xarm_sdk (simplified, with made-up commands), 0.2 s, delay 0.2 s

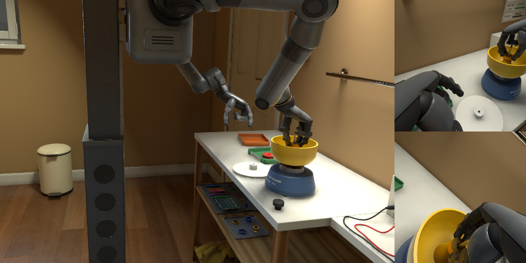R 495 -63 925, 0 -1 -100, 99 11 0, 23, tips 17 26 123, 25 66 124, 6 66 124, -13 40 64. L 388 191 929, -16 -52 -84, -98 18 7, 51, tips 17 0 124, 28 -92 125, 6 -44 75, -13 -41 66. Base. Camera -82 -1092 1248, 23 94 -25, 97 -22 3
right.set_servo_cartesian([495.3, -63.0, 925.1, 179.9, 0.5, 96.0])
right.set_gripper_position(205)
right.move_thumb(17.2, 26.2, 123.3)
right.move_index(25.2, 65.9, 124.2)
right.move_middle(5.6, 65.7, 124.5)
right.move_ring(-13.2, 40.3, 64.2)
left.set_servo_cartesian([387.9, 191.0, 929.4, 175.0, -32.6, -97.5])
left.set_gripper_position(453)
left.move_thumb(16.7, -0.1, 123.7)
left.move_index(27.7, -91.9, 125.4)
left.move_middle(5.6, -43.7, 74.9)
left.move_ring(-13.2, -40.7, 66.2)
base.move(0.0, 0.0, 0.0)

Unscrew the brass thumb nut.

right.set_servo_cartesian([497.0, -62.3, 927.1, 180.0, 0.3, 147.1])
right.set_gripper_position(72)
right.move_thumb(19.5, 51.9, 115.3)
right.move_index(24.2, 55.1, 120.9)
right.move_middle(5.6, 53.8, 119.8)
right.move_ring(-13.2, 40.3, 59.5)
left.set_servo_cartesian([388.4, 190.8, 929.0, 175.0, -32.5, -97.5])
left.move_thumb(16.9, -0.2, 123.7)
left.move_index(28.3, -92.0, 125.4)
left.move_middle(5.6, -43.7, 75.0)
left.move_ring(-13.3, -40.7, 66.3)
